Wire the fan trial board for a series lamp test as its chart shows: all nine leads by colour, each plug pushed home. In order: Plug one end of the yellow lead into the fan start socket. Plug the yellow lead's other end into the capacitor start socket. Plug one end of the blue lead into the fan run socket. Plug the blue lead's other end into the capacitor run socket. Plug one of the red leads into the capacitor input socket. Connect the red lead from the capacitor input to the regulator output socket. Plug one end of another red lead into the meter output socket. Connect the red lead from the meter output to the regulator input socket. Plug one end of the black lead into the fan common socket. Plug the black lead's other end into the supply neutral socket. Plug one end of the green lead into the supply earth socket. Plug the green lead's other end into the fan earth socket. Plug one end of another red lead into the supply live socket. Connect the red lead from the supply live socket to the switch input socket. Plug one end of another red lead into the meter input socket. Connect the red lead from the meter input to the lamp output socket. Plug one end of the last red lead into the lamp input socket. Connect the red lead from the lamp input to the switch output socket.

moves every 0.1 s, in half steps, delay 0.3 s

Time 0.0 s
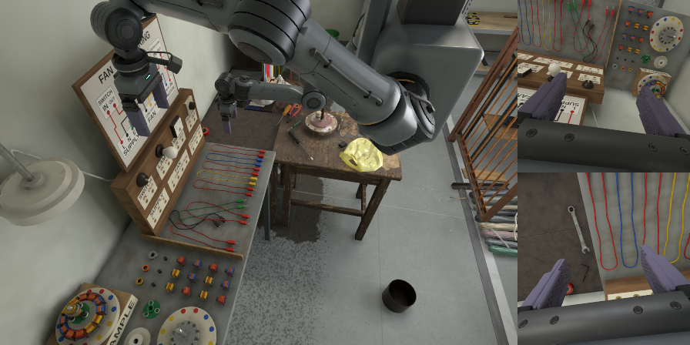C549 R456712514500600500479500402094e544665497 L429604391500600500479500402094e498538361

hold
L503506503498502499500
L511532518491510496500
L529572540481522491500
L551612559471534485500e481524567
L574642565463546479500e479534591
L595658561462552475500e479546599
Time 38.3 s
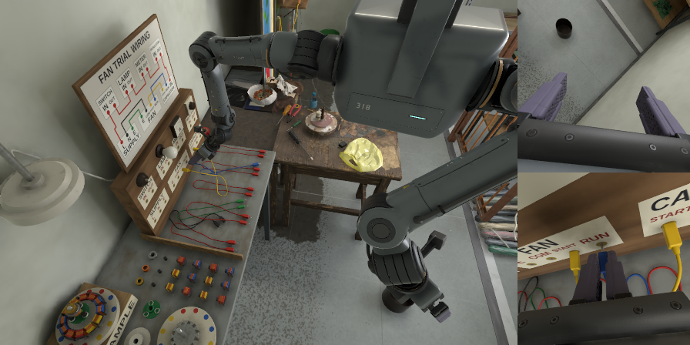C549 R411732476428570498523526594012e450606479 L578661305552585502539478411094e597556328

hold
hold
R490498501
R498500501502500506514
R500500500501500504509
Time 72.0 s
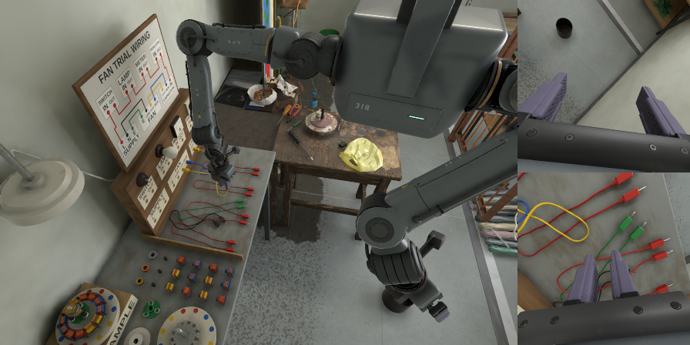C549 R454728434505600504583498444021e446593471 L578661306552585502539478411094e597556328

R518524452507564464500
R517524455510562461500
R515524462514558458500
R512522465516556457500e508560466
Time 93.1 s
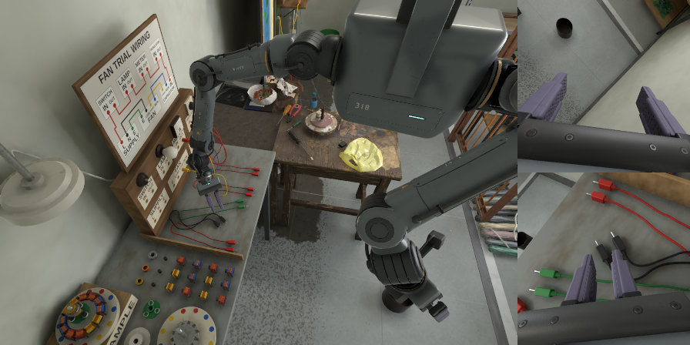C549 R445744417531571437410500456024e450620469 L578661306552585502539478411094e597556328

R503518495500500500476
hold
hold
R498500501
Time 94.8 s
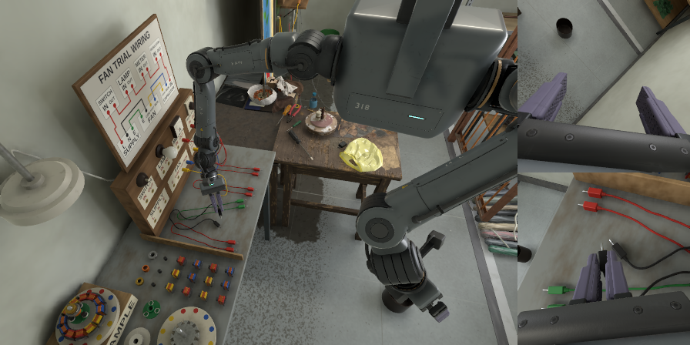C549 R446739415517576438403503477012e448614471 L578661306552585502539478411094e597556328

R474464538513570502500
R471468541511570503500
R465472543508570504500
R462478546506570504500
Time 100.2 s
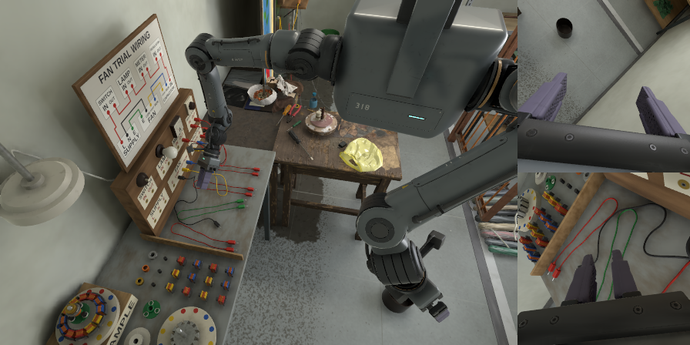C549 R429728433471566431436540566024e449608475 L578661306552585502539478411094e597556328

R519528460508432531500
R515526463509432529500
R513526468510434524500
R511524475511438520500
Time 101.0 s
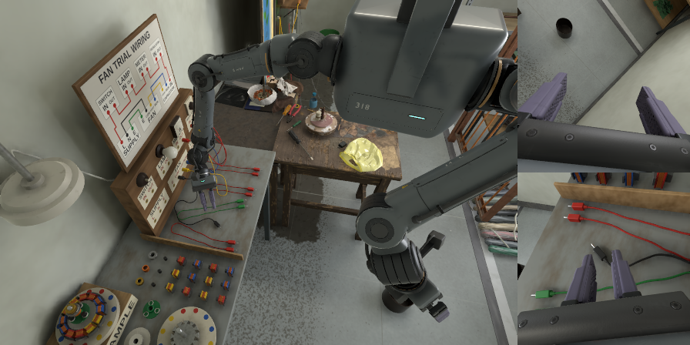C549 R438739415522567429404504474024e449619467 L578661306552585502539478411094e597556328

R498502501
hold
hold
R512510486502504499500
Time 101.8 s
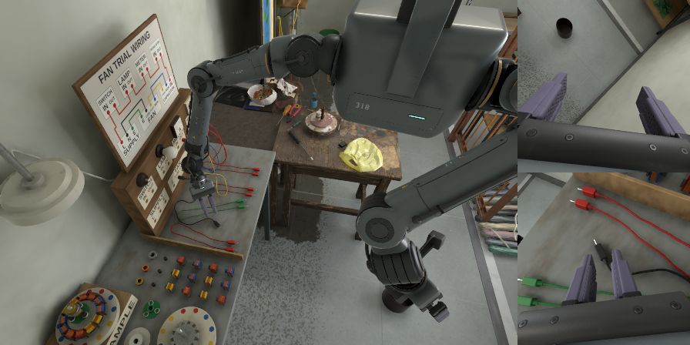C549 R439744412530571436409500458024e449622463 L578661306552585502539478411094e597556328

R500516494500500500476
R499508498
R500502500
hold
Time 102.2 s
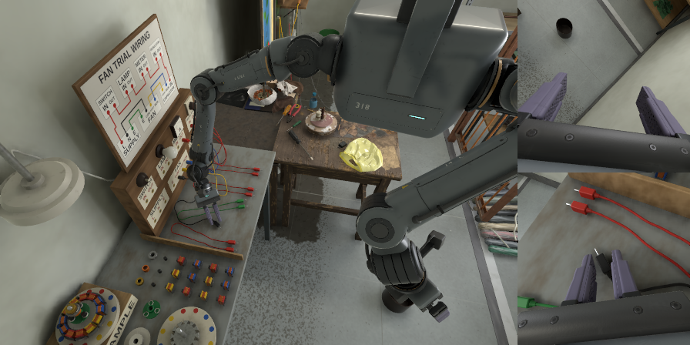C549 R442751407528571435408500460024e450628461 L578661306552585502539478411094e597556328

R500500500
hold
R500498500
R500480500
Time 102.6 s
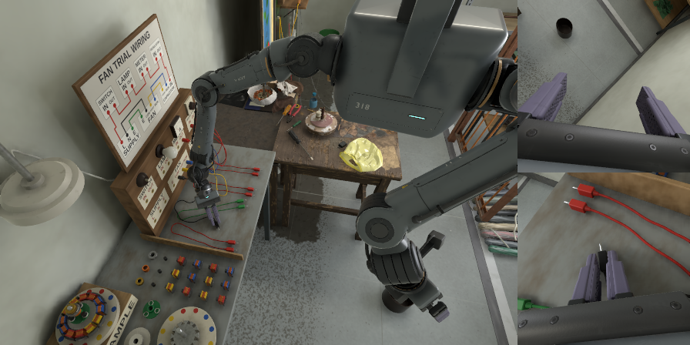C549 R442752406528571435408500460012e451629460 L578661306552585502539478411094e597556328

R500462500502504499500
R497450503507522496500
R497450503511540490500
R494454502517552486500
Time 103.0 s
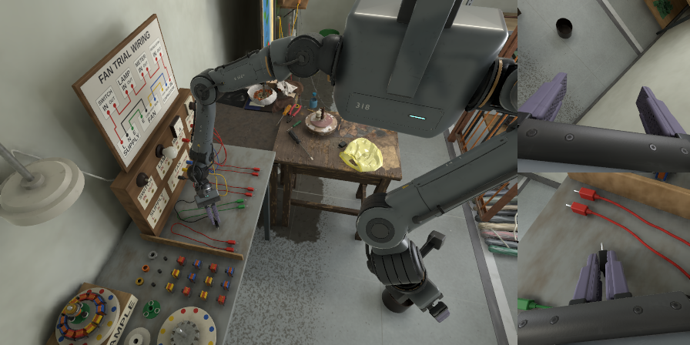C549 R442749406528571435408500461012e450627461 L578661306552585502539478411094e597556328

R487460500518560486500
R479464500521564487500
R473468502521566487500
R465470501520566489500
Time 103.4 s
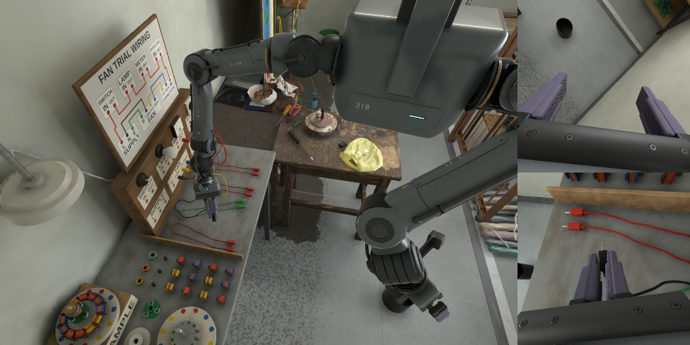C549 R441738407513576436401510492012e447613467 L578661306552585502539478411094e597556328

R458472501519566494500
R451476499518566498500
R446480501517568501500
R442486502514568506500
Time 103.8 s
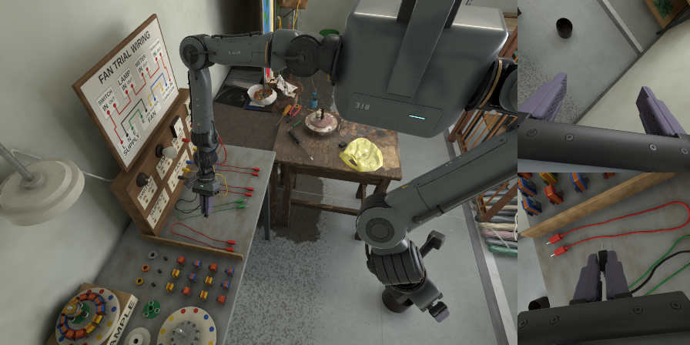C549 R434731407490585448411516543012e446602470 L578661306552585502539478411094e597556328

R439490501512566511500
R441494500511566515500
R439498501508566518500
R442504502504566524500
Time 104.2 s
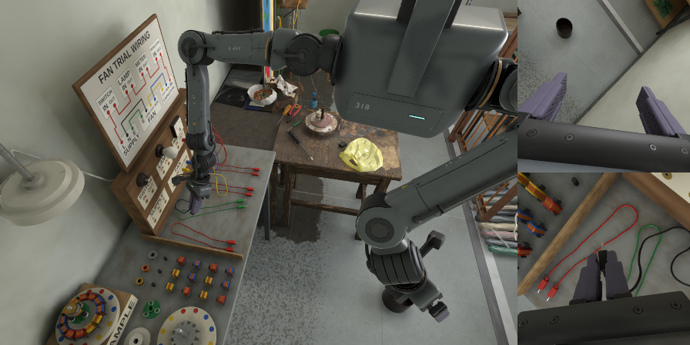C549 R422727408467589470444507583012e445600470 L578661306552585502539478411094e597556328

R446508503503564528500
R453512503502556531500e502566441
R459516503499548530500
R463522503499534521500
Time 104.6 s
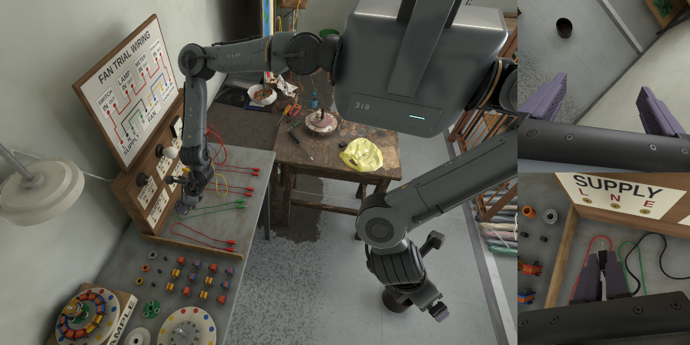C549 R409727408444583496490498600012e445608464 L578661306552585502539478411094e597556328

R469526508501518510500
R480516504501506504500
hold
R500502500
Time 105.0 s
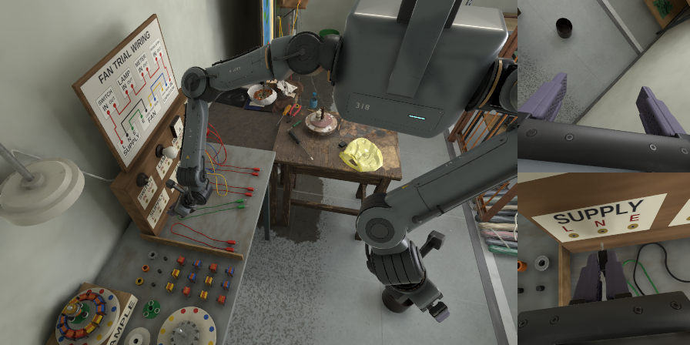C549 R400731409432572515521500598012e446621453 L578661306552585502539478411094e597556328

hold
hold
R497500503
R493498504
R487498506
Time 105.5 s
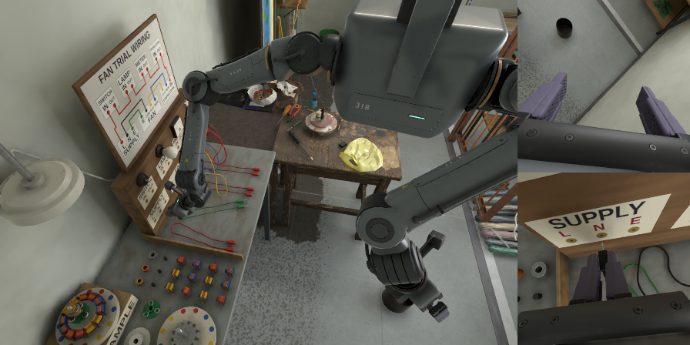C549 R399732409431571516523500597012e446623451 L578661306552585502539478411094e597556328

R482500504
R480500504
R478498505
R473498507
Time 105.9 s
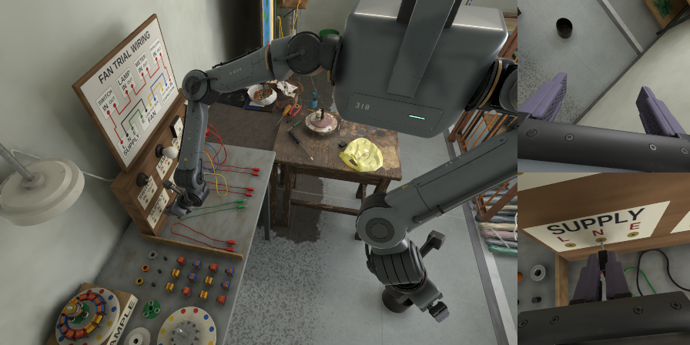C549 R397732410431571516522500597012e446622452 L578661306552585502539478411094e597556328

R469496508
R471496507499502503500
hold
hold
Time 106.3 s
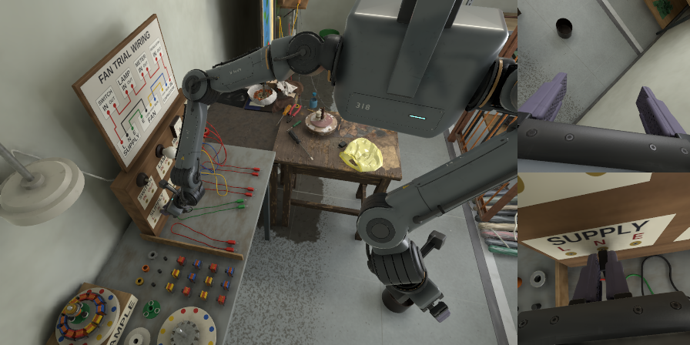C549 R393732411432572516522500597012e446622452 L578661306552585502539478411094e597556328

hold
R490498503
R498500501501500504514
R500500500501500504509
hold
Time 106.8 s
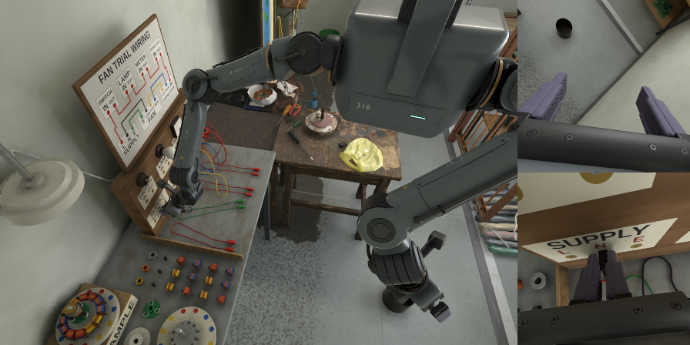C549 R393732411433572516523500597012e446622452 L578661306552585502539478411094e597556328

hold
hold
hold
R504498501
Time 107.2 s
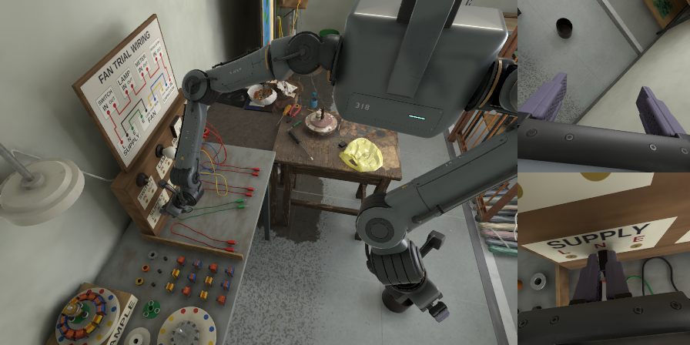C549 R393732411431571516523500597018e446622452 L578661306552585502539478411094e597556328

R516488499
R533476498
R553468502496502499500
R566464508489508497500
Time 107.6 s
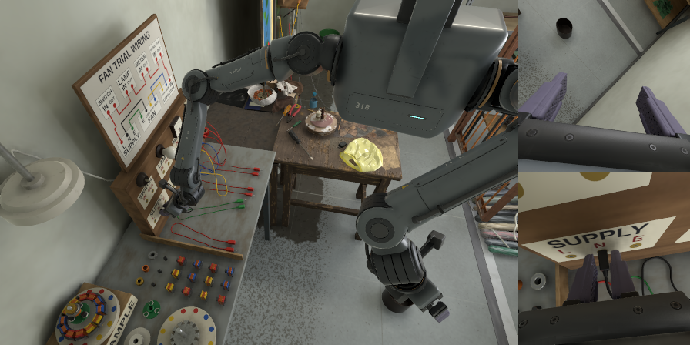C549 R393731411431571516523500597021e446622452 L578661306552585502539478411094e597556328

R565470513468520493500
R559480514450532489500
R554488516444538484500
R550492513443540481500
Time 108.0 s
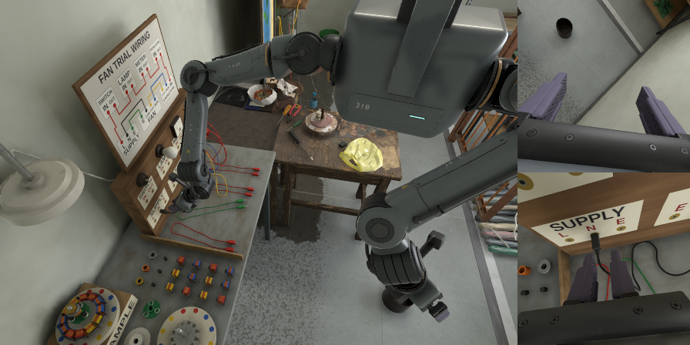C549 R406724412433573513527507596021e445617456 L578661306552585502539478411094e597556328

R549496514446544477500
R551500515450546474500
R552504512453548471500
R553506514456550468500
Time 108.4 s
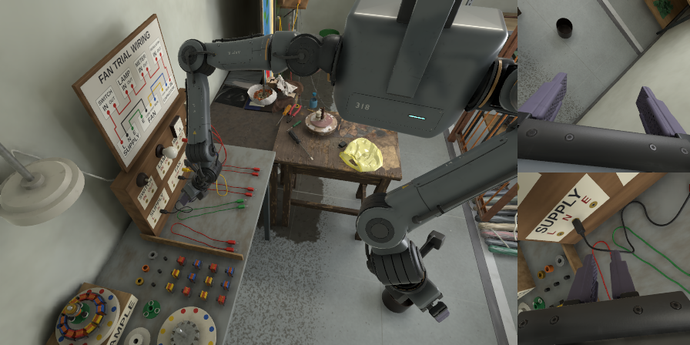C549 R417722415444583499555538574021e445605466 L578661306552585502539478411094e597556328

R555508514464550466500
R555512514469552462500
R552516512476554457500
R550516511482554457500
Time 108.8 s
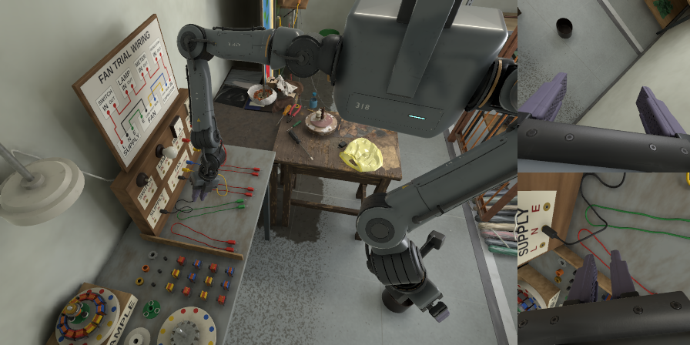C549 R429723418461591487585541533021e446596471 L578661306552585502539478411094e597556328

R548518512490556455500
R548520512497556453500
R543520509504554453500
R540520508510554455500
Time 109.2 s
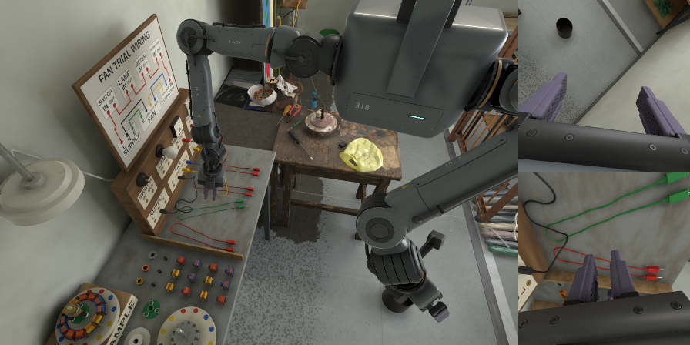C549 R440726421484597482598514489021e446593472 L578661306552585502539478411094e597556328

R539522509519554454500
R534524508523552455500
R529524505529548455500
R527522506534546455500
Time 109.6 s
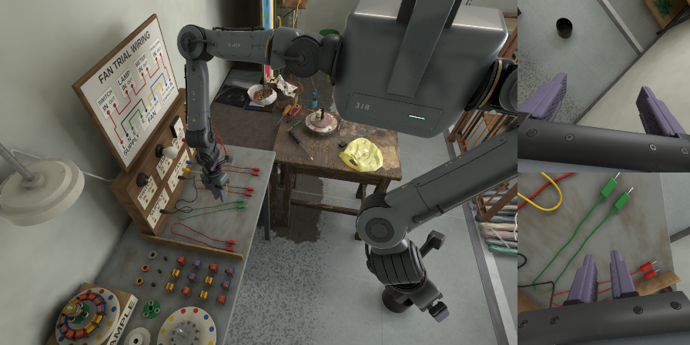C549 R450731423512598488584483449021e446596471 L578661306552585502539478411094e597556328

R522522503539546458500e500572449
R518524505544542461500
R515522501543536465500
R516524503541530470500
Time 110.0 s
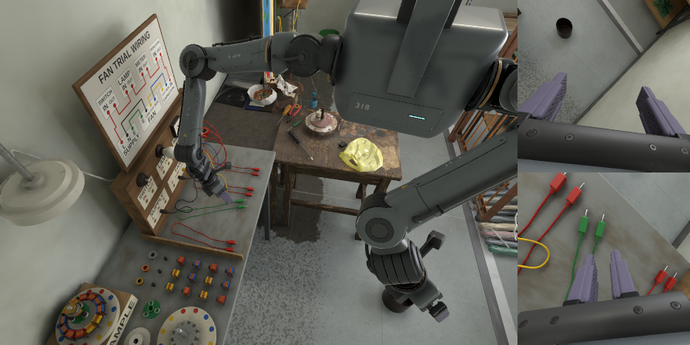C549 R456736424543590499551475418021e445609465 L578661306552585502539478411094e597556328

R513526502532520477500
R508526499522512484500
R503516501511506494500e512526458
R499506503
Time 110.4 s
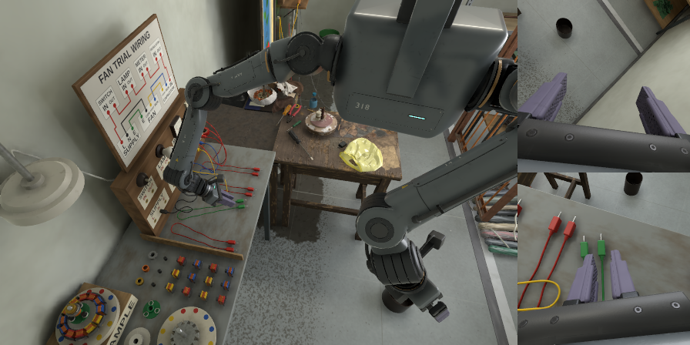C549 R460741425565575511523494403021e448627449 L578661306552585502539478411094e597556328

hold
hold
R519510506500500500500
R534522514
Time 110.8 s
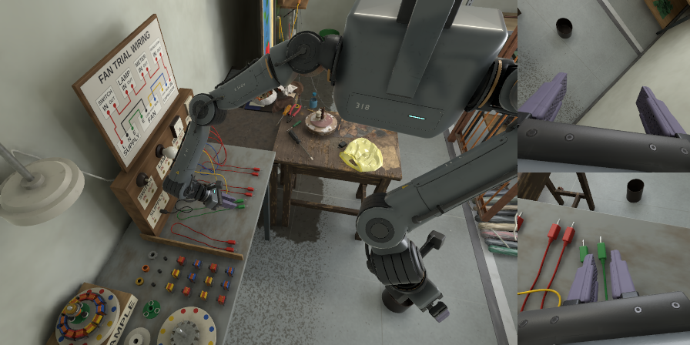C549 R460744425569571513519500402021e451634439 L578661306552585502539478411094e597556328

R532530515
R523530505
R513524500
R506518500500500500479
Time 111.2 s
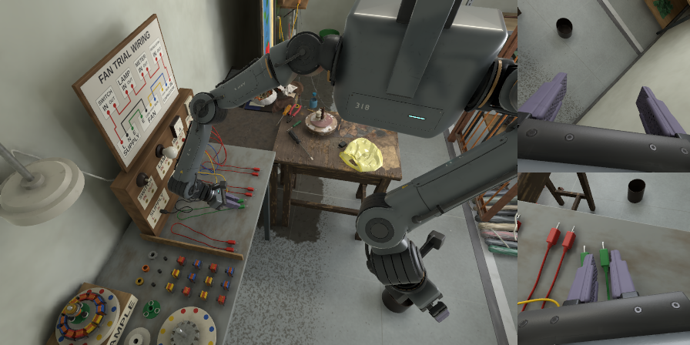C549 R465747427569571514519500402021e451635442 L578661306552585502539478411094e597556328

hold
R500502500
hold
hold
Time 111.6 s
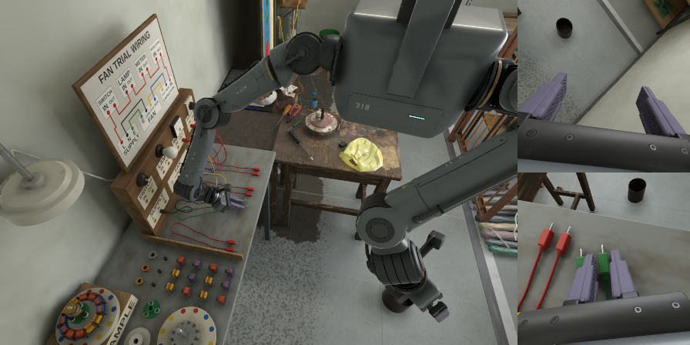C549 R468752427569571514519500402021e453638440 L578661306552585502539478411094e597556328

hold
R498498501
R496482499
R489464497498496501500
R476454497489480506500
R468454493482462510500
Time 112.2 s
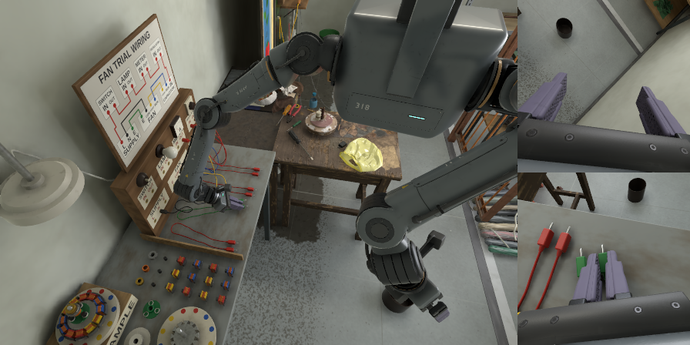C549 R467751427569571514519500402012e453639440 L578661306552585502539478411094e597556328

R466460492479448513500
R465466490476440516500
R461468491476436516500
R455470491480436515500
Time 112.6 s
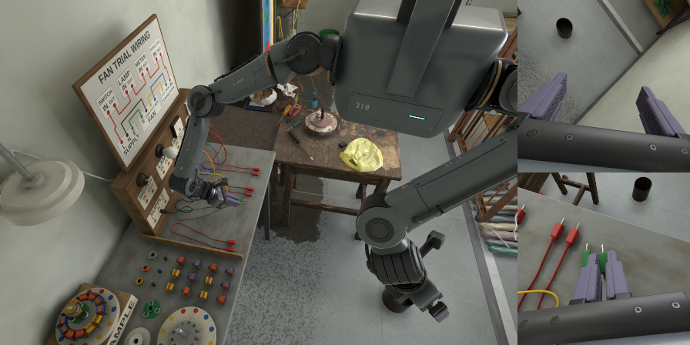C549 R463743427564575518533494406012e449630445 L578661306552585502539478411094e597556328

R453472490482436514500
R452472488483434514500
R448474489485432513500
R444476489488434514500
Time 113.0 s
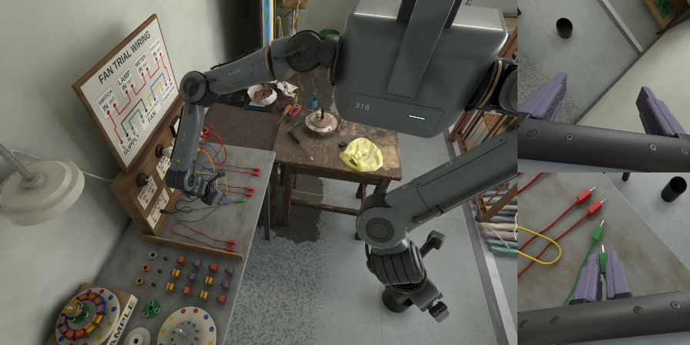C549 R454735425543586529574486434012e445620448 L578661306552585502539478411094e597556328

R442478489490434516500
R442478489495432516500e495476504
R442482489497432516500
R439486488499432517500
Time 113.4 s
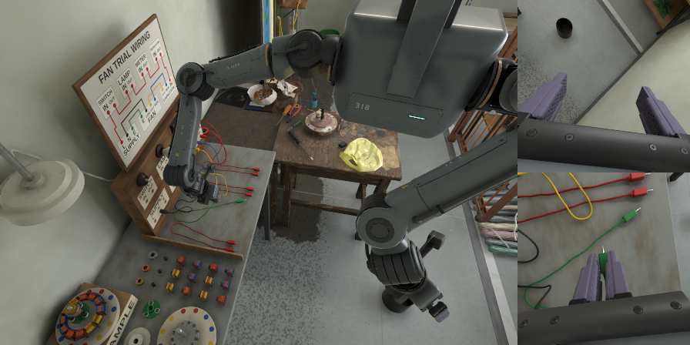C549 R443730422517592534597490480012e443615449 L578661306552585502539478411094e597556328

R439490494504432518500
R439492493508434518500
R441498494511434520500
R444502495514434523500
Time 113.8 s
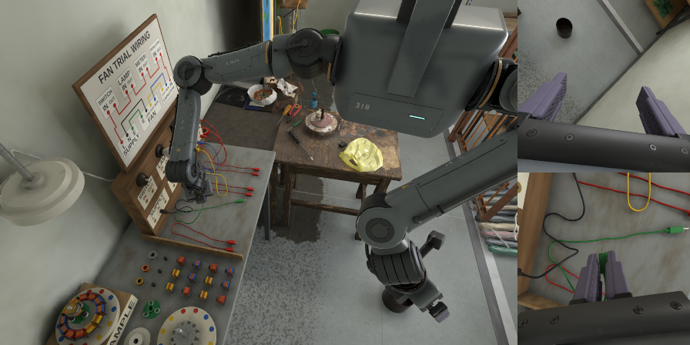C549 R430726420487594533595502532012e443611451 L578661306552585502539478411094e597556328

R448508500518436524500
R448512502523438524500
R453518503524446524500
R458522505522454522500
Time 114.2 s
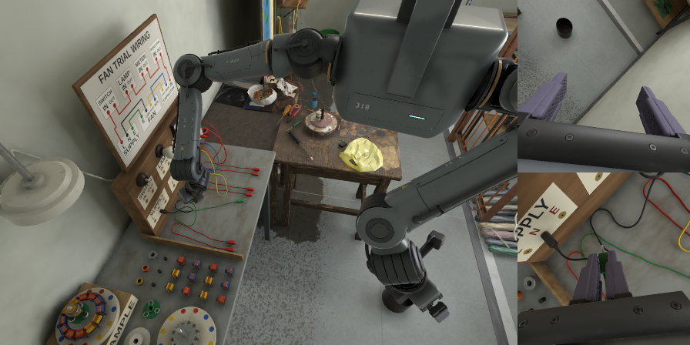C549 R416725418458587526567509574012e443610452 L578661306552585502539478411094e597556328

R462526506513470515500
R467528509507486508500e500510487
R480518504503494503500
hold
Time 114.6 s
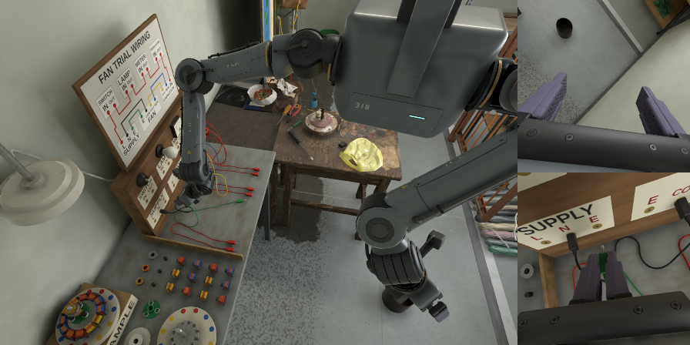C549 R406728419435574519530502595012e443613452 L578661306552585502539478411094e597556328

hold
hold
hold
hold
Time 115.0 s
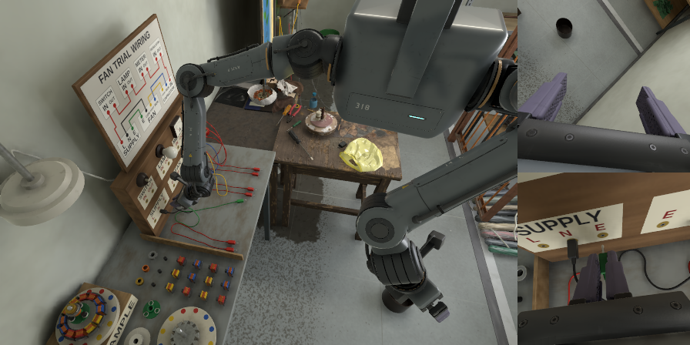C549 R401732420431571516523500597012e443615450 L578661306552585502539478411094e597556328

R493500504
R485500507
R481500506
R482500504
R480498504
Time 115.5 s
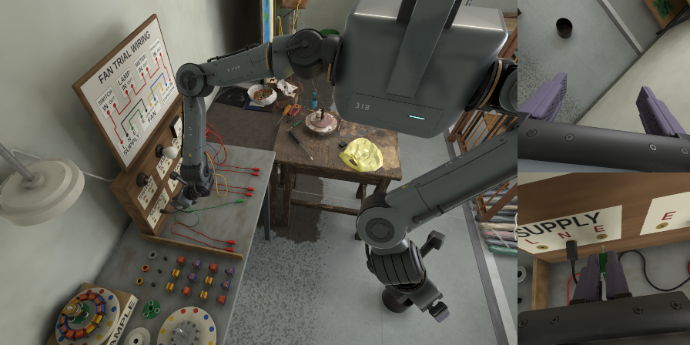C549 R400732421431571517523500597012e443615450 L578661306552585502539478411094e597556328

R477498506
R467496509
R463496508
R473496507
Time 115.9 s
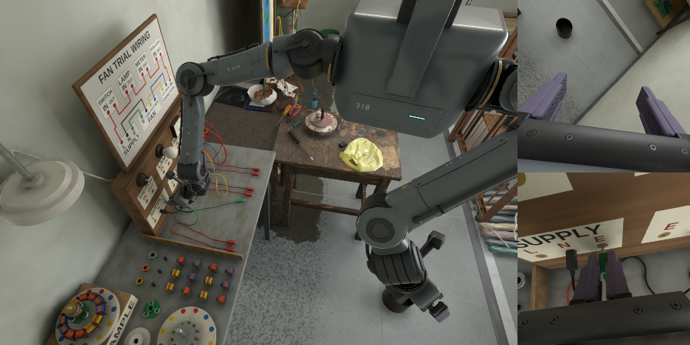C549 R397732421432571516523500597012e443614451 L578661306552585502539478411094e597556328

hold
hold
R490498503
R498500501499500504515
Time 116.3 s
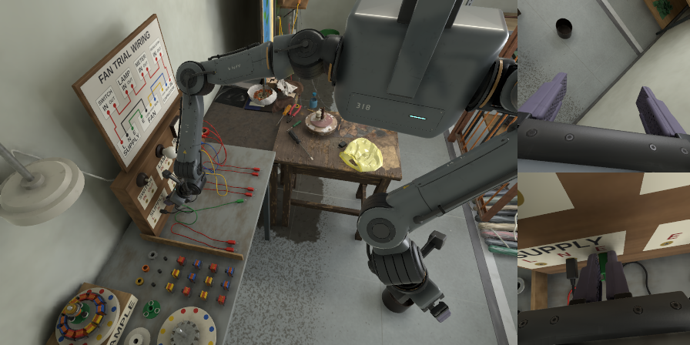C549 R394732422433572516523500597012e443614451 L578661306552585502539478411094e597556328

R500500500499500504509
hold
hold
hold
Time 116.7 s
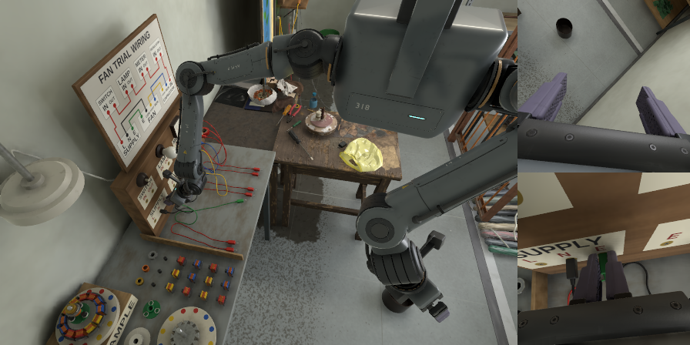C549 R394732422432571516523500597012e443614451 L578661306552585502539478411094e597556328

hold
R504498499502500499503
R518488496
R534478495
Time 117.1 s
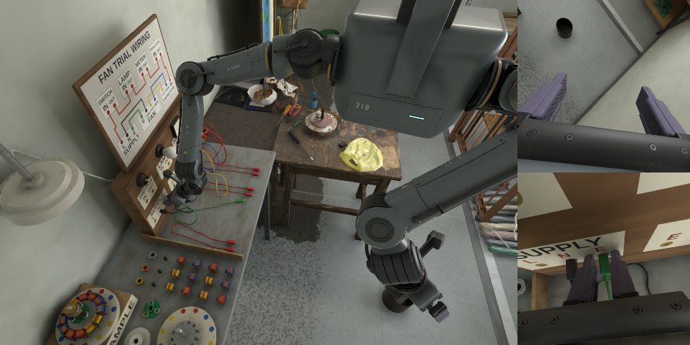C549 R394732422431571516523500597021e443614451 L578661306552585502539478411094e597556328

R554472499498502501500
R568470503495504497500
R573474506480518492500
R571482511465536484500
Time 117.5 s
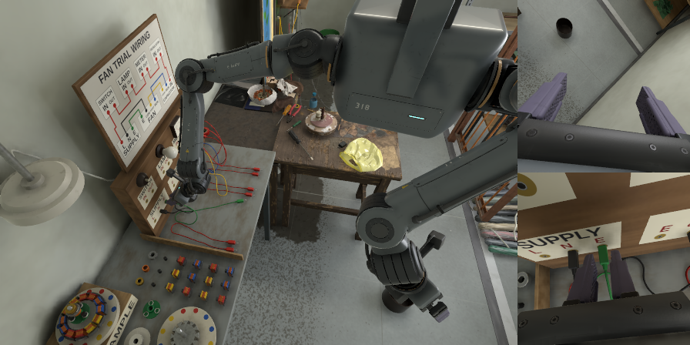C549 R400729422431571516523500597023e443613452 L578661306552585502539478411094e597556328

R564490511458546480500
R558496511459552478500
R557502513462554474500
R555506514466556473500
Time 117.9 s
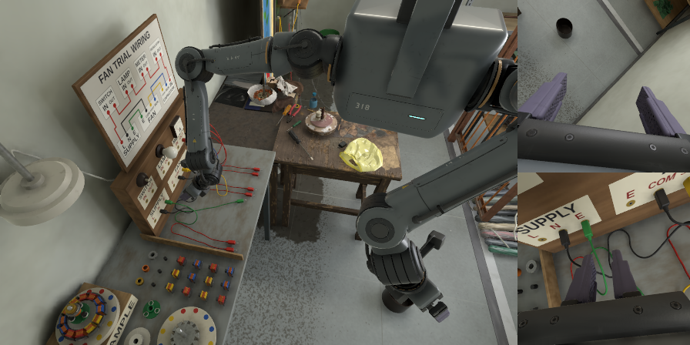C549 R415724423440579514541515590024e443607459 L578661306552585502539478411094e597556328

R555510514472560473500
R556512511476562472500
R556514511482562470500
R554518512490562470500
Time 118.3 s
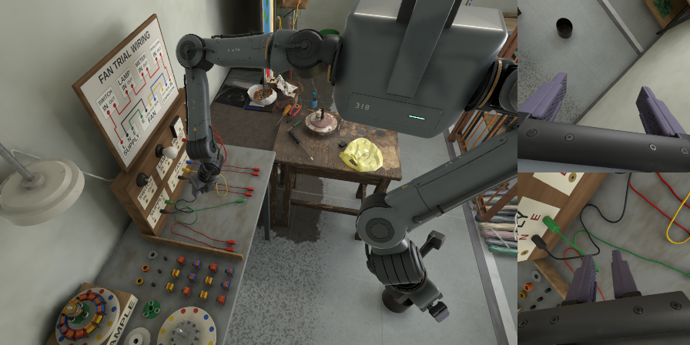C549 R428724426461592511577525559024e444602466 L578661306552585502539478411094e597556328

R551520509499564471500
R549522509503564470500
R547522510509564470500
R544524511518562471500
